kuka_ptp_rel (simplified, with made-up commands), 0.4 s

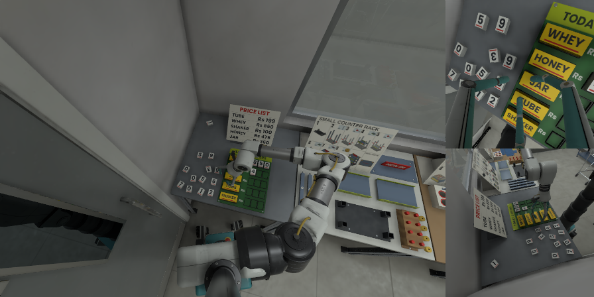R joints 69 50 -94 113 -113 60 4, 418 -78 62, 13 26 -96, -43 -85 -29, 56, tips 0 -34 200, 30 17 200, -30 17 200. Torso joints 448. Base. Camera 43 -17 1153, 45 -5 -89, -12 -99 0

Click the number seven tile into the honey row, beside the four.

PTP_REL {A1 -3.58, A2 -9.40, A3 2.66, A4 0.15, A5 -10.23, A6 -0.38, A7 13.77}
GRIP(55.8)
